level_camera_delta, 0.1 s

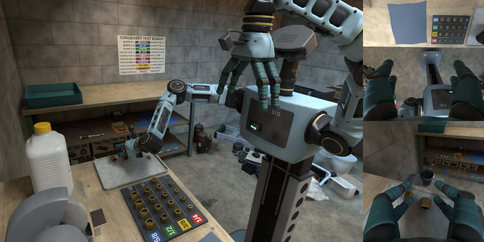R -243 513 883, -67 45 59, 66 0 75, 43, tips 19 -30 131, 19 29 131, -19 29 131, -19 -30 131. L 151 129 478, 0 100 0, -52 0 86, 112, tips 19 66 131, 19 -66 131, -19 -66 131, -19 66 131. Base. Camera 581, 2 38 92, 100 -5 0

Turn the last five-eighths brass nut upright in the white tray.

R499505504501503501501i500500500m500500500r500500500 L500500500500500500500 B500500500
